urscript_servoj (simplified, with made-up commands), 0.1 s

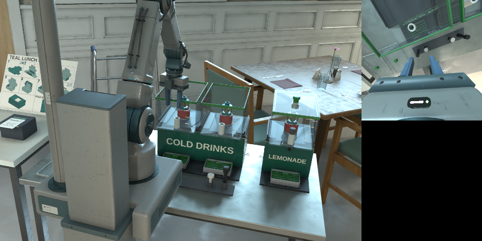R joints 0 24 3 113 -2 43 18, 514 19 1027, 0 0 -100, -24 -97 0, 42. Torso joints 598. Base. Camera -857 -427 1620, 87 26 -42, 30 -95 3
servoj([0.0053, 0.4149, 0.0578, 1.9770, -0.0324, 0.7461, 0.3110])
rq_move(158)
set_torso([0.598])
set_base([0.000, 0.000, 0.0000])

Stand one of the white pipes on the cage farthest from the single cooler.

servoj([-0.0115, 0.4716, 0.0327, 2.0894, -0.0251, 0.5761, 0.3798])
set_base([0.000, 0.000, 0.0002])
